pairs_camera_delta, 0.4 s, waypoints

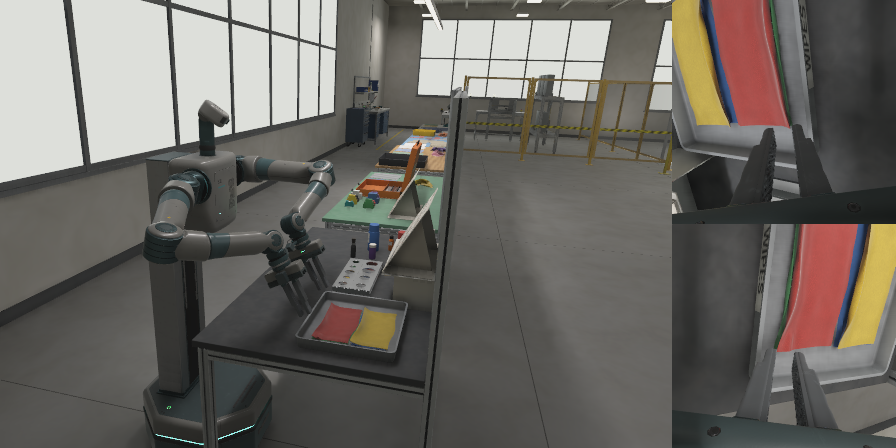R -105 289 1572, 43 89 15, 87 -36 -34, 20. L -49 229 1774, 43 89 15, -87 36 34, 20. Base. Camera 832, 3 -96 -29

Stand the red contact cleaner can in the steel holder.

R: position x=+0 y=+0 z=+0 rotation rx=-0.1 ry=-0.1 rz=+0.5 | L: position x=+0 y=+0 z=+0 rotation rx=+0.3 ry=+0.7 rz=-0.2 | base forward=+7 left=+23 turn_left=-1.4
